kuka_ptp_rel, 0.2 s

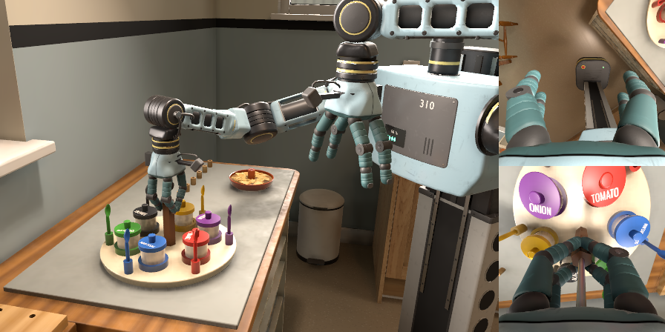R joints 64 29 -45 67 -125 107 163, 586 -259 132, 0 -1 -100, 77 64 0, 0, tips 19 -6 130, 19 4 130, -19 6 130, -19 -4 130. L joints 143 37 -119 105 -49 88 -34, 411 140 335, 0 0 -100, 0 -100 0, 112, tips 19 66 131, 19 -66 131, -19 -66 131, -19 66 131. Torso joints 663. Base. Camera 864 659 561, -44 -83 -33, -89 46 2

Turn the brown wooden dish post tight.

R: PTP_REL {A1 0.09, A2 0.00, A3 -0.11, A4 -0.16, A5 0.11, A6 -0.06, A7 -0.77}
R: SET_thumb({thumb_x 0.7, thumb_y -23.5, thumb_z 10.5})
R: SET_index({index_x 0.0, index_y 32.4, index_z 18.9})
R: SET_middle({middle_x 0.0, middle_y 32.9, middle_z 18.8})
R: SET_ring({ring_x 0.0, ring_y -30.6, ring_z 17.5})
